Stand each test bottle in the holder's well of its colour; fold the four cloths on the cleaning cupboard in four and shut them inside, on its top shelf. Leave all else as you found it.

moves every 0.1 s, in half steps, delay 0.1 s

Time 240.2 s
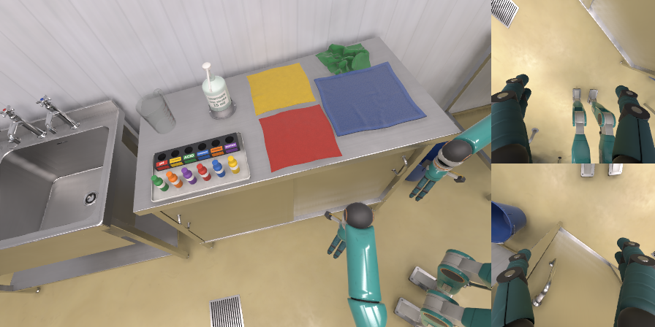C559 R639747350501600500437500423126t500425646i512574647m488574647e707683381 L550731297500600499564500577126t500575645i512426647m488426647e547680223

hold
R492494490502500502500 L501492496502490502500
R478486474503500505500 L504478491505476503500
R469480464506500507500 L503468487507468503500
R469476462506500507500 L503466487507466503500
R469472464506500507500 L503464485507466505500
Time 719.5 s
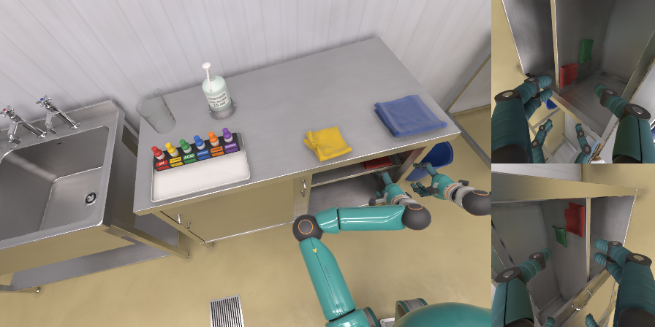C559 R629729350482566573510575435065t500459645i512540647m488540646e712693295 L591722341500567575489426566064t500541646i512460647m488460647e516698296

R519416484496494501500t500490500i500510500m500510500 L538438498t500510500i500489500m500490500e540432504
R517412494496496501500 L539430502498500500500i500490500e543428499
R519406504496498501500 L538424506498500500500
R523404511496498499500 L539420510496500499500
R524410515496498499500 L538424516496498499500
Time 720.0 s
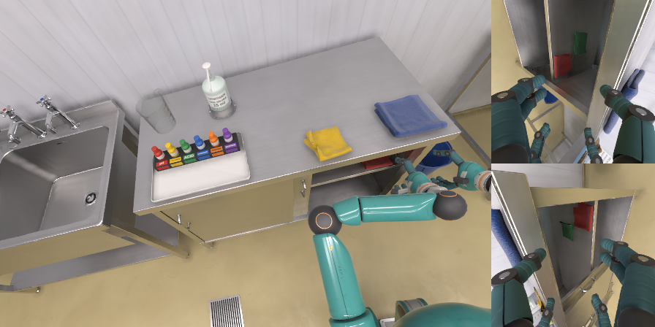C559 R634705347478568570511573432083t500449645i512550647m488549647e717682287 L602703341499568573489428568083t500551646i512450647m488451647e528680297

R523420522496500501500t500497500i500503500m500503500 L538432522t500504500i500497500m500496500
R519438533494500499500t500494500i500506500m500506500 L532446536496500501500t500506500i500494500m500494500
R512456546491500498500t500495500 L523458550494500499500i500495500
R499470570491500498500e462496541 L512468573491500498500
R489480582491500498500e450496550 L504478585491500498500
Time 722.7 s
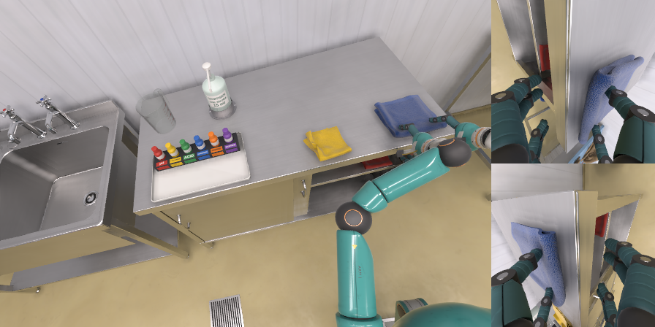C559 R636697372478575563513566426095t500443645i512555647m488555647e707682298 L610697367499575566487435575095t500557646i512445647m488445647e546676297

L500504500
R500504500 L502504500
R500504500 Lt500499500
R500504500
L500502500
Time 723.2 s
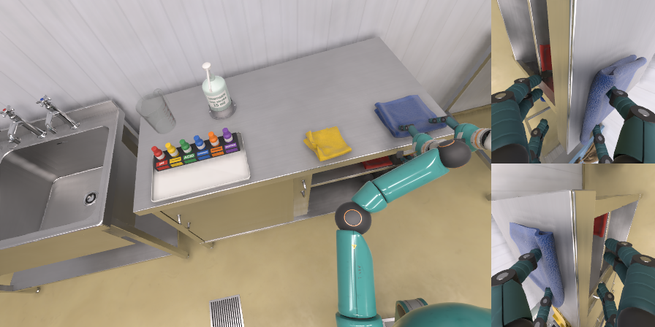C559 R636698372478575563513566426095t500443645i512555647m488555647e707683298 L610698367499575566487435575096t500558646i512445647m488445647e546676297

R500502500t500503500i500498500m500498500 Lt500496500i500502500m500502500
R501502496t500507500m500497500 L499502496t500494500m500503500
R501502494502500500500t500505500m500496500 L501502494502500500500t500496500i500503500
R501500494504500501500t500505500i500498500 L501500494504500499500t500494500i500503500m500503500
R503500493506500501500t500511501i500493501m500493501 L501500494504500501500t500487501i500509501m500509501
R503500493506500501500t500503500i500496499m500497500 L501500494507500503500t500496500i500504500m500504500
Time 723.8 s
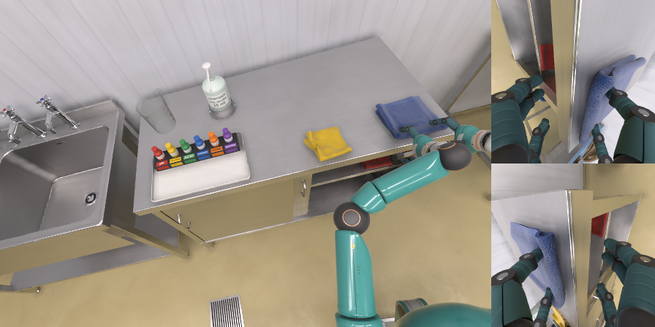C559 R636698371478573564513567427090t500446645i512554647m488552646e708683297 L610698366500574567487433573091t500555645i512447647m488447647e545677297

R501500494506500501500t500502500i500496499m500495500 L501502494507500503500t500498500i500504500m500504500
R501502494506500501500t500501500i500497500 L501504496506500501500t500497500i500503499m500503499
R501502494509500502500t500503500i500495500m500496500 L501500496508498500500t500487500i500509500m500509500
R501500496509500502500t500504500 L503500493509500502500t500495500i500503500m500503500
R501500494509500502500t500505500i500495500m500495500 L503500493509500502500t500496500i500503500m500503500
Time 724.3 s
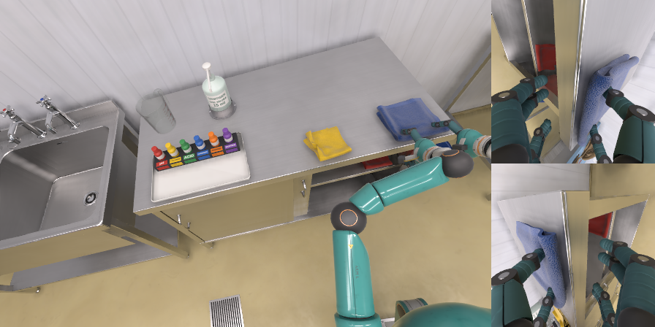C559 R636698369478568569512573432081t500449645i512547647m488546647e711683294 L611698365498569572488428568077t500549646i512455647m488455647e543677297

R503500495511500502500t500505500 L501502494511500502500t500498500
R501500494511500502500i500495500m500495500 L501502494511500502500i500503500m500503500
R501500494511500502500t500504500 L501502494511500502500t500496500
R501500494513500503500t500504500i500495500m500496500 L501500496511500502500t500495500i500504500m500504500
R501500494513500503500t500505500m500497500 L501500496513500501500t500495500
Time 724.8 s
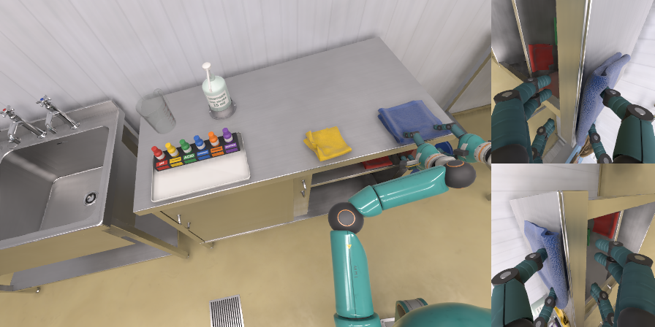C559 R637698368477561576511579440070t500454645i512541647m488540647e714683291 L611698363497561579489421561070t500546646i512459647m488459647e541677297

R501500494513500501500t500505500i500495500m500495500 L501500494513500503500t500495500i500505500m500505500
R501500496513500501500t500505500 L501500494513500503500t500495500
R503500495513500503500t500505500i500495500m500495500 L503500493513500503500t500495500i500505500m500505500
R503500493513498503500t500505500 L501500494513500503500t500495500
R501500494515498503500t500505500i500495500m500495500 L501500494515500503500t500495500i500505500m500505500
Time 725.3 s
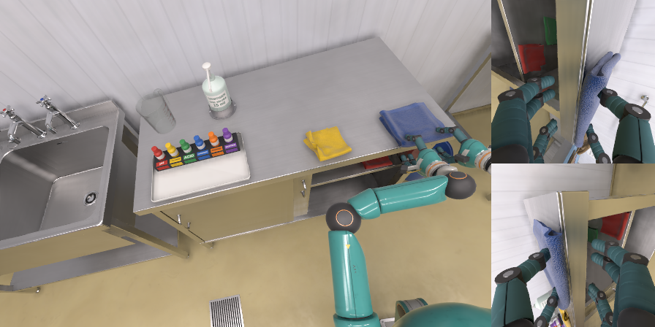C559 R637697366476550583509586450059t500459645i512535647m488535647e718683287 L611697362496551586491414551059t500541646i512465647m488465647e540678297

R501500494515500503500t500505500 L501500494515500503500t500495500
R501500494515500503500t500505500i500495500m500495500 L501500496515500503500t500495500i500505500m500505500
R501500494515500503500t500505500 L501498496515498503500t500495500
R501500494515500503500t500505500 L501500494515500503500t500495500
R501500496t500505500i500499500 Lt500494500
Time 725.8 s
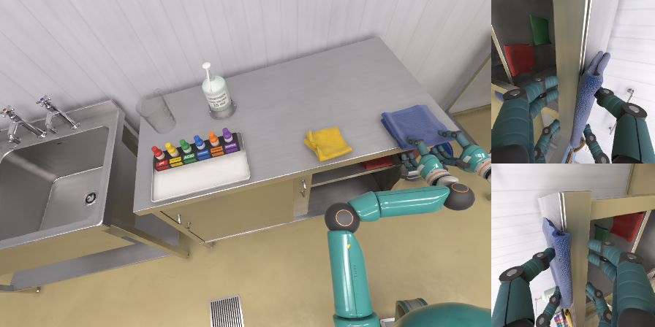C559 R637697365474538589507593463046t500465646i512529647m488529647e720684283 L611697360495538592494408538047t500535646i512471647m488471647e540679298

Rt500504499i500496499m500496499 Lt500496499i500503499m500503499
R500502502t500507499i500493499m500493499 Lt500493498i500507498m500507498
Rt500502500i500501500m500501500 L500504500t500497500i500500499m500500499
Rt500502500m500503500 Lt500498500i500498501m500498501
R500502500 Lt500498500i500496501
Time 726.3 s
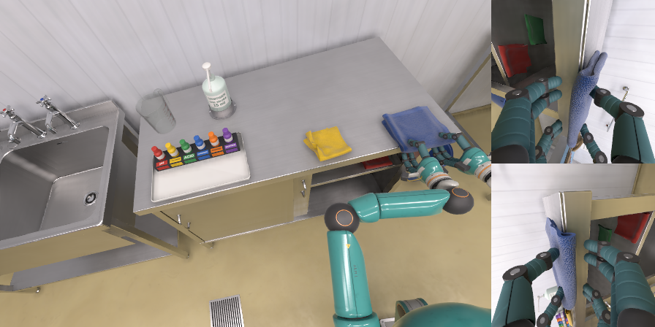C559 R637697364474534590506594467037t500470645i512524646m488524646e721684282 L611697360495535594494406534037t500530645i512476646m488476645e539679298

Ri500502500 L500502502m500498501
Rt500502500
Lt500497500
Rt500505500i500496500m500496500 Lt500495500i500504500m500505500
R500500502i500495500 L500498502i500505500
R500496502t500506500m500496500 L500496502t500499500i500505500m500505500
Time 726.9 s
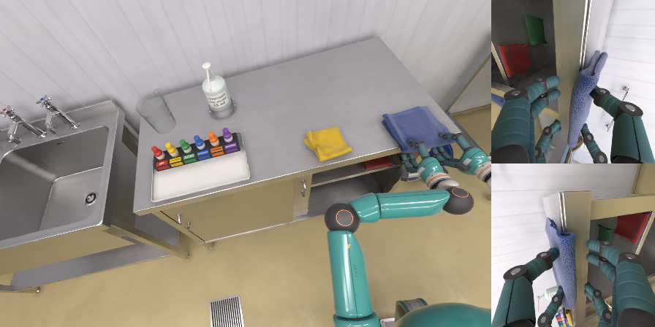C559 R637697364474534590506594467039t500471646i512527646m488527646e721684282 L611697360495534594494406534039t500530646i512473647m488474647e540679298

R500496500t500506499i500495500m500496500 L500496500i500505500m500506500
R500496500t500506499i500495500m500496500 L500496500i500505500m500505500
R500496500t500506499m500496500 L500494500i500505500m500506500
R500494500i500495500m500496500 L500492500i500505500m500506500
R500494498t500505500i500495500m500496500 L500492500i500505500m500506500
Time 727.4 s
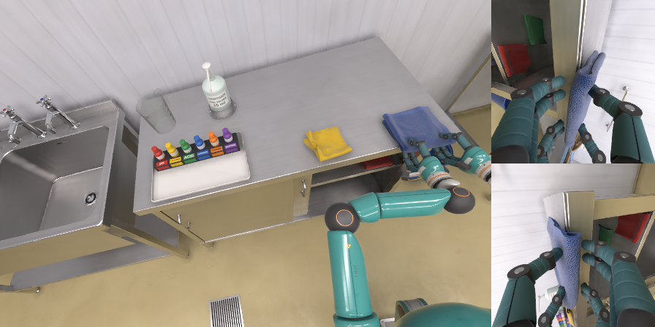C559 R637695364474534590506594466027t500476646i512520646m488521646e721684282 L612696359495535594494406535031t500530646i512481647m488482647e540679298

R500494498t500505500m500496500 L500494500i500505500m500506500
R500494498t500505500i500495500m500496500 L502494498i500505500m500506500
R502494498t500506500i500495500m500496500 L502494498i500505500m500506500
R502494498t500506499i500495500m500496500 L502494498i500505500m500506500
R500494498t500506499i500495500m500496500 L500494498i500505500m500506500
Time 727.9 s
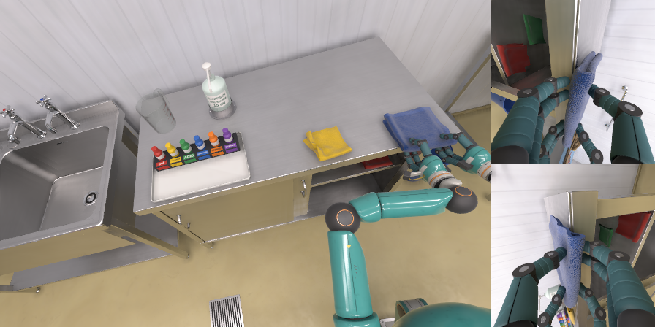C559 R637694363474534590506594466015t500482646i512513647m488515646e721683282 L612694359495535594494406535023t500529646i512488647m488490647e540678297

R500494498t500506499i500495500m500496500 L500494498i500505500m500506500
R500494498t500505500i500495500m500496500 L500494498i500505500m500506500
Rt500505500i500495500m500495500 Li500505500m500506500
Rt500506500i500494500m500495500 Li500505500m500504499
Rt500507499i500494499m500495500 Li500506500
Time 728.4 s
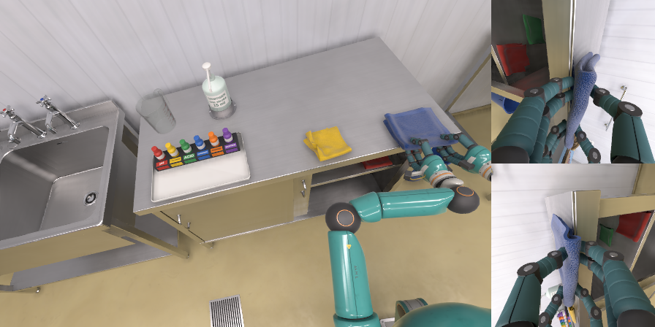C559 R637693363474534590506594466006t500486647i512508647m488511647e721683282 L612692359495535594494406534016t500529646i512495647m488498648e540677297

Rt500502499i500493499m500494500 Lt500493498i500504498m500505497
Ri500493499m500493499 Lt500483495i500510494m500512494
Rm500492498 Lt500474490i500516490m500518490
Rm500492498 Lt500474489i500516490m500519489
Rm500492499 Lt500476490
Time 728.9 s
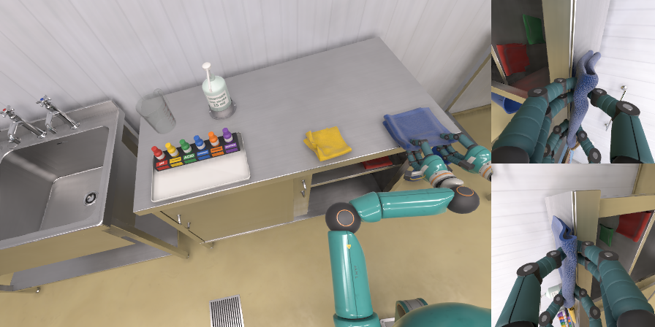C559 R637693363474534590506594466005t500483647i512504648m488507648e721683282 L612693359495535594494406535005t500523644i512501644m488502645e540677297

Rt500510496i500492496m500494497
Rt500521491i500485492m500487493
Rt500530485i500479488m500480489
Rt500531483i500478487m500478488
R502500500
R502492500 L500492498
R503468495498500500500 L501468494498498498500
R502446491496500499500 L500444492
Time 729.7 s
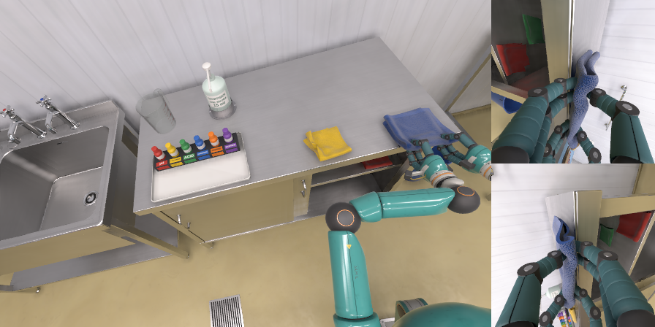C559 R637691363474534590506594466001t500486646i512502647m488506647e721683282 L612691358495535593494406535004t500523644i512501644m488502645e540677297

R503438487496500499500 L501436487496500499500
R502438483496500499500 L500436484
R504434479496500499500 L501434477496500499500
R503432475494502499500 L502432473494500499500
R501434469494502499500 L501434467493500497500
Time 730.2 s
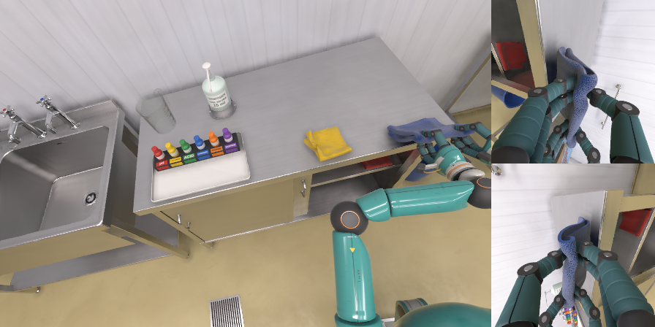C559 R638674358474538588507592462001t500486646i512502647m488506647e719679283 L612674354495539592493408539004t500522644i512501644m488502646e542668294

R499444466494500499500 L497444466493500497500
R493462467494500499500 L488462466494500499500
R483482469494500499500 L481484467494500499500
R471510470494500499500e481488516 L468510468493500497500
R460530468494500499500 L460528468493498497500
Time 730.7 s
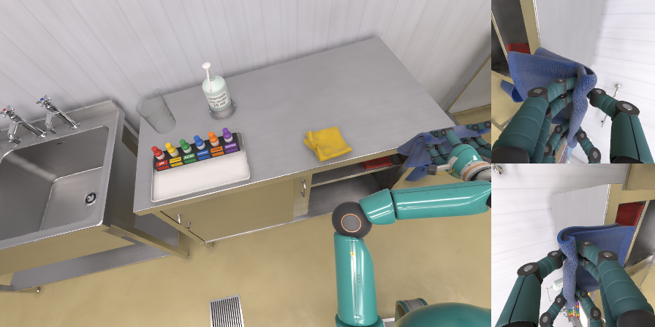C559 R635664349474544586508590456001t500486646i512502647m488506647e715676288 L610664345496545589493411545004t500522644i512501644m488501646e541661291

R456540469494502499500 L457540471494498499500e451512503
R458546475494500499500 L458544475494500499500
R461546480496500499500 L458546478e451512499
R462546484 L461546482e454504494
R460546486498500498500 L460546486496498499500e456506493
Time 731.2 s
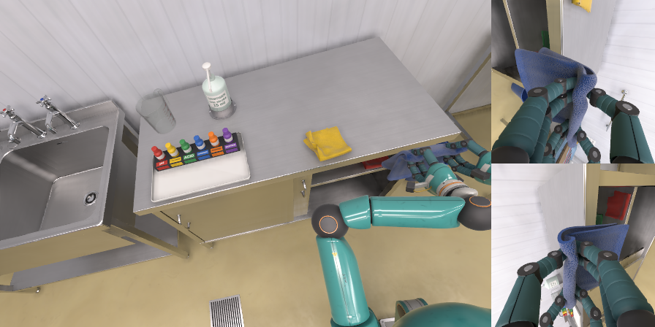C559 R624675342475548584508587452001t500486646i512502647m488506647e708675294 L598675338496549587492413548004t500522644i512501644m488501646e529664292

R461548488496500499500 L461548488
R459552493 L459550493
R460550495498500500500 L460550495496500501500e453514492
R460554496496500501500 L460552496e450506486
R463552500 L463552498498500498500e457514489
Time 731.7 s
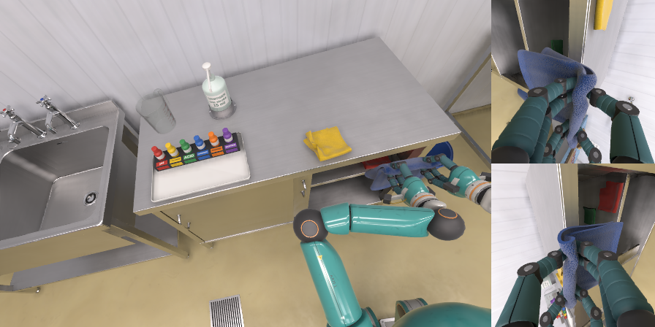C559 R613688340475550583509586450001t500486646i512502647m488506647e699679303 L587689335496551586491414551004t500522644i512501644m488501646e516668291

R464552504498500498500 L464554502496500499500
R466554505498500498500 L464554506
R469554507498500500500 L469554507
R471554508 L471554508
R474554510 L474554510
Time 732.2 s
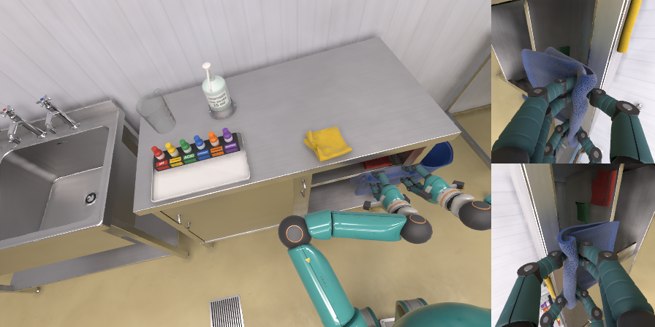C559 R603703341475552582509585448001t500486646i512502647m488506647e690686310 L578703336496553585491415552004t500522644i512501644m488501646e506675289

R474556510 L474556512e474530493
R474558512 L474558512e474526491
R474556514 L474556512
R472556514 L472556514
R473554516 L473554516
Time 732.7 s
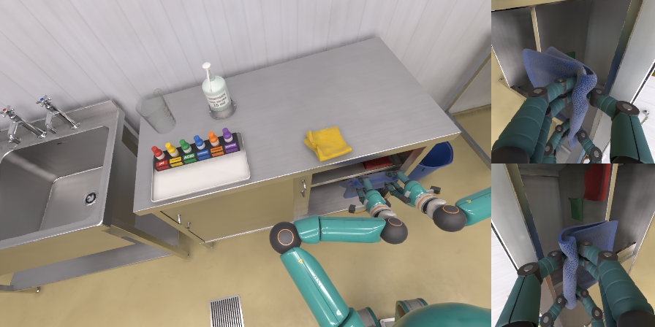C559 R596719345475552582509585448001t500486646i512502647m488506647e684695314 L571719340496553585491415552004t500522644i512501644m488501646e499683287

R475552518 L473552518
R476548522 L476548522
R480546531502500502500 L480546529502500500500
R484544538504500501500 L482544539e495522497
R488542548504500501500 L486540548504500501500e498520500
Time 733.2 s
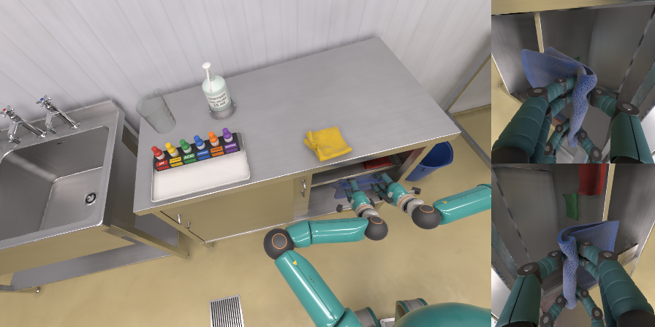C559 R590732351475551582509586449001t500486646i512502647m488506647e678704316 L565732346497552585491415552004t500522644i512501644m488501646e493693285

R491534545 L490534545e500520502
R498518527502500500500 L495520526502500500500
hold
hold
hold
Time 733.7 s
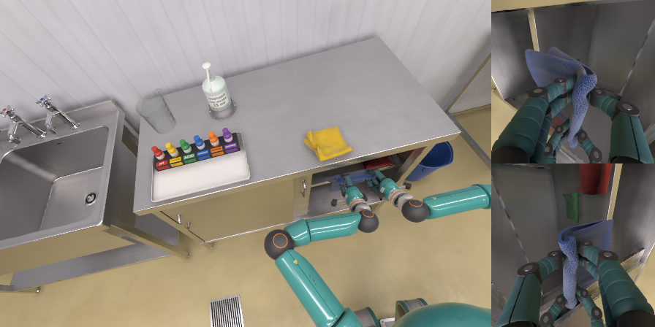C559 R588738358475550583509587451001t500486646i512502647m488506647e678708316 L563738354496550586491414550004t500522644i512501644m488501646e493696285

hold
R500500500
hold
hold
hold
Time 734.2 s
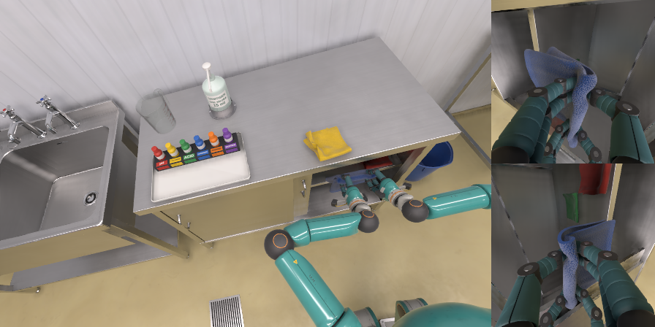C559 R588738358475550583509587451001t500486646i512502647m488506647e678708316 L563738354496550586491414550004t500522644i512501644m488501646e493696285

hold
hold
hold
hold
hold
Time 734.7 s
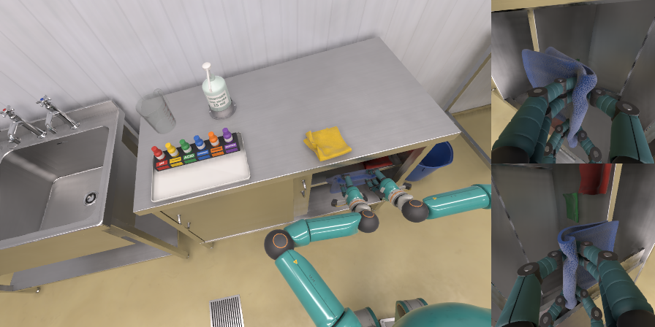C559 R588738358475550583509587451001t500486646i512502647m488506647e678708316 L563738354496550586491414550004t500522644i512501644m488501646e493696285

hold
hold
hold
hold
hold
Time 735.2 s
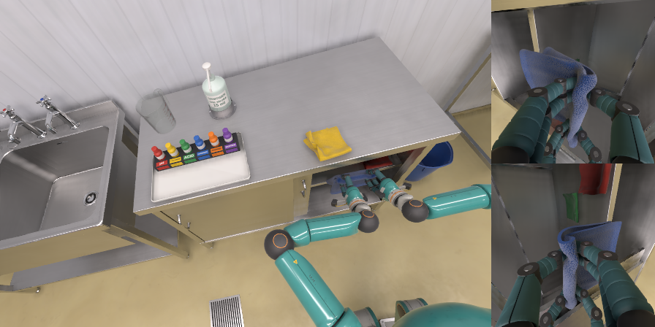C559 R588738358475550583509587451001t500486646i512502647m488506647e678708316 L563738354496550586491414550004t500522644i512501644m488501646e493696285

hold
hold
hold
hold
hold
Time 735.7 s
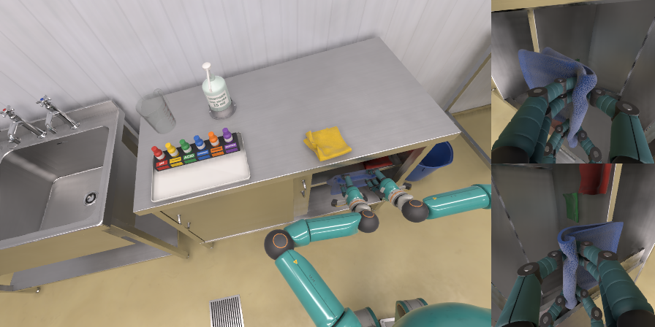C559 R588738358475550583509587451001t500486646i512502647m488506647e678708316 L563738354496550586491414550004t500522644i512501644m488501646e493696285

hold
hold
hold
hold
hold
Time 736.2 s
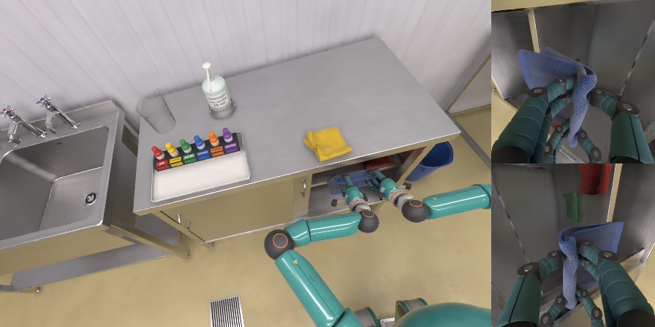C559 R588738358475550583509587451001t500486646i512502647m488506647e678708316 L563738354496550586491414550004t500522644i512501644m488501646e493696285

hold
hold
hold
hold
hold
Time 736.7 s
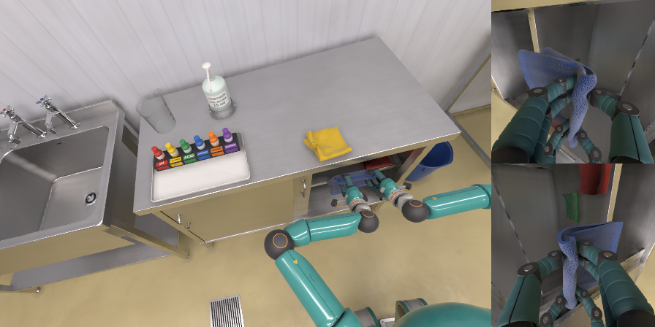C559 R588738358475550583509587451001t500486646i512502647m488506647e678708316 L563738354496550586491414550004t500522644i512501644m488501646e493696285

R496506521502500502500 L496506521502500500500
R493514543 L491512543
R491518551502500502500 L489516552502500502500
R490514549504500501500e490502502 L489514552504500501500e510506506
R490514549 L489514552
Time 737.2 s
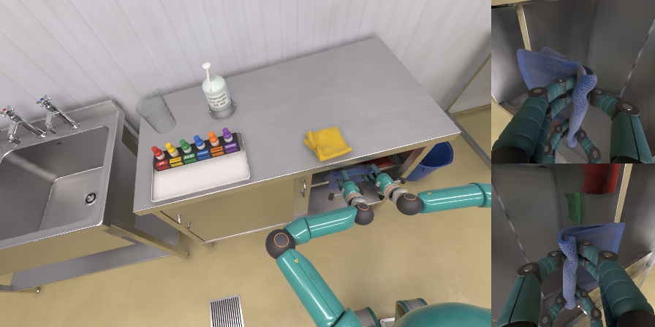C559 R587741367475548584508588452001t500486646i512502647m488506647e677709316 L562741363496549587492413548004t500522644i512501644m488501646e494698286

R490514549504500501500 L490512549504500501500
R491514551 L490516549
R491514551504498501500 L488514550504500501500
R490512549 L488512550
R490514549504500501500 L491514551504500499500e517508511
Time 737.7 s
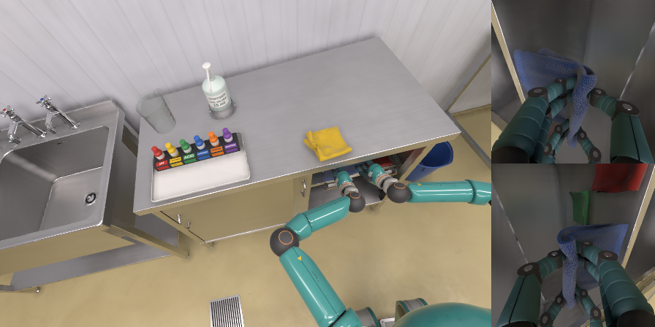C559 R585745381474545586508589456001t500486646i512502647m488506647e673711316 L559744376496546589493411545004t500522644i512501644m488501646e497701288

R490514549 L491514551504500499500
R493514551504500501500 L490514549504500501500
R491512551504500501500 L488512550504500501500
R490514549504500501500 L488512550
R490512549 L488512550504500499500
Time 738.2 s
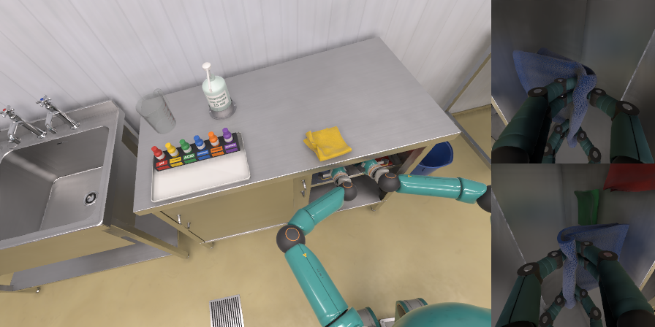C559 R582748395474542587507591458001t500486646i512502647m488506647e667714317 L557748390495543590493410543004t500522644i512501644m488502646e502705291

R493512551502500500500 L491512551504500501500e529508512
R491512551502500500500 L491510551
R491510551 L491508551
R491510551 L488510550
R492508549 L490508547
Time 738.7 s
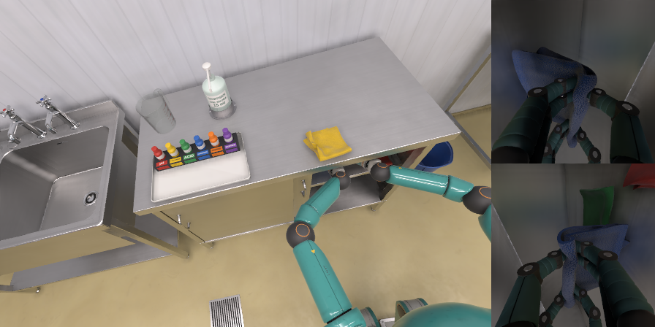C559 R580751409474540588507591460001t500486646i512502647m488506647e658715318 L554751404495541591494409541004t500522644i512501644m488502646e511708294

R496506528 L494504530
hold
R500500500
hold
hold
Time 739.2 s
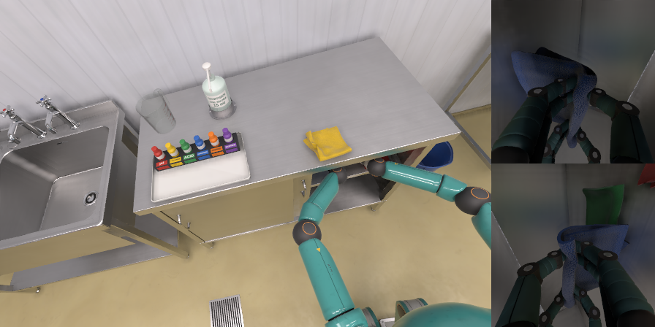C559 R579752414474540588507591460001t500486646i512502647m488506647e652716318 L553752410495541591494409541004t500522644i512501644m488502646e516709296

R503508493498500500500 L501508494500500498500
R503518487496500501500 L501518485498500498500
R503522485496502499500 L502522483496498499500
R505520485496502499500 L502520483495498497500
R504522483494500499500 L502522483493500497500
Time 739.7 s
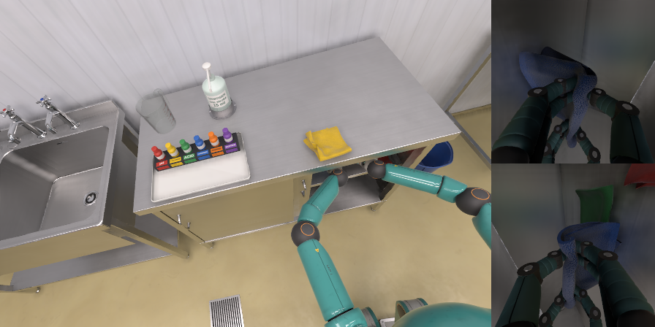C559 R579756411475543587507590458001t500486646i512502647m488506647e653717317 L554756407495543590492410543004t500522644i512501644m488502646e515711295

R504522483494500499500 L502522483494500499500e493496497
R504520483493500497500 L502520481494500499500
R504520483491500498500 L502518481491500498500
R504518483492500500500 L502520481491500498500
R504520481494500499500 L502518481494500499500
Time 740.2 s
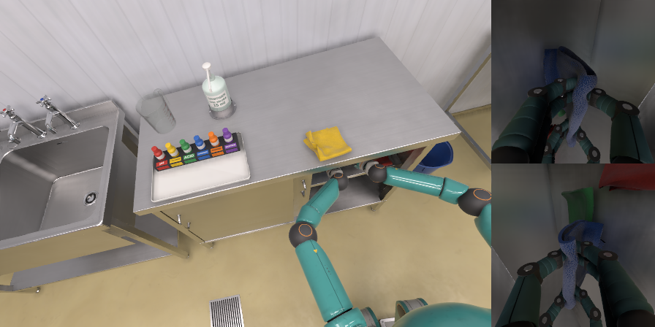C559 R580762406475549584508587452001t500486646i512502647m488506647e656718317 L555761402496549587491413549004t500522644i512501644m488501646e513711294

R504518481494500499500 L504518481494500499500
R504518481491500498500 L504516481491500498500
R505516478491500498500 L504516479491500498500
R505516478494500499500 L504516479491500498500i500515492
R504516479492500500500 L504516479491500498500
